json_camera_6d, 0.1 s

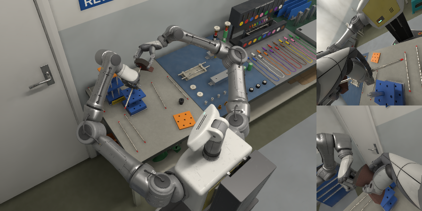R -83 -207 1482, -28 96 -9, -95 -26 19, 36, tips 13 19 135, 25 73 136, 7 71 136, -11 71 132. L -128 -92 1485, 8 40 91, -95 -26 19, 0, tips 18 -42 121, 20 -59 122, 7 -49 67, -11 -47 60. Base. Camera 1362, 1 -63 -78
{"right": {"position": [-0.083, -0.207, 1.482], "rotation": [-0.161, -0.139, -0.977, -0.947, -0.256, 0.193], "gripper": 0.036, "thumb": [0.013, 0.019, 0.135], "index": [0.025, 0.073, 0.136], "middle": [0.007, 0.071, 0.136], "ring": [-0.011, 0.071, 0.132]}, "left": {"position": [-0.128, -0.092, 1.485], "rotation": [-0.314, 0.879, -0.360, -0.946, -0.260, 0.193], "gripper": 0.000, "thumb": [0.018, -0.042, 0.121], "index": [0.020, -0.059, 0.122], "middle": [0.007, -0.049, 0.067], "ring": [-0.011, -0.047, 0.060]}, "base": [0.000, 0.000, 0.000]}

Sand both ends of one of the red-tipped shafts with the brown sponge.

{"right": {"position": [-0.117, -0.215, 1.489], "rotation": [-0.163, -0.140, -0.977, -0.949, -0.249, 0.194], "gripper": 0.021, "thumb": [0.015, 0.028, 0.135], "index": [0.025, 0.069, 0.135], "middle": [0.007, 0.068, 0.135], "ring": [-0.011, 0.069, 0.132]}, "left": {"position": [-0.132, -0.092, 1.487], "rotation": [-0.311, 0.879, -0.361, -0.947, -0.255, 0.194], "gripper": 0.000, "thumb": [0.020, -0.064, 0.109], "index": [0.024, -0.038, 0.107], "middle": [0.007, -0.049, 0.067], "ring": [-0.011, -0.046, 0.059]}, "base": [0.000, 0.000, 0.000]}
